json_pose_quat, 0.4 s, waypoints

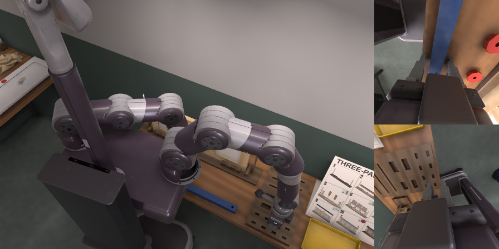R 99 -538 152, 0 0 -100, -99 17 0, 21. L 208 -89 18, 0 1 -100, 99 -14 -1, 54. Base. Camera -400 -393 1276, 58 22 -78, 34 -94 -2
{"right": {"position": [0.099, -0.538, 0.152], "rotation": [0.000, -0.644, 0.765, -0.001], "gripper": 0.021}, "left": {"position": [0.208, -0.089, 0.018], "rotation": [0.006, -0.755, -0.655, -0.003], "gripper": 0.054}, "base": [0.000, 0.000, 0.000]}

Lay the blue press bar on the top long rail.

{"left": {"position": [0.208, -0.089, 0.019], "rotation": [0.006, -0.756, -0.655, -0.001], "gripper": 0.020}}
